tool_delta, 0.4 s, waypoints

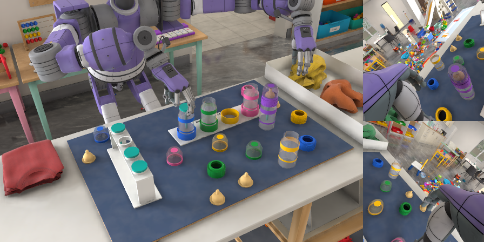R -34 615 934, 0 100 0, 74 0 -67, 76, tips 15 1 124, 24 92 125, 7 92 125, -10 40 66. L 388 615 1162, 0 100 0, -5 0 100, 68, tips 15 -5 125, 24 -88 125, 7 -89 125, -10 -41 66. Base. Camera 841, -2 58 81, 100 4 0

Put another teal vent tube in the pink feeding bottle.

R501501500500500499501t500500500i500500500r500500499 L500501500500500500499t500500500i500500500m499500500r500500500 B504484500
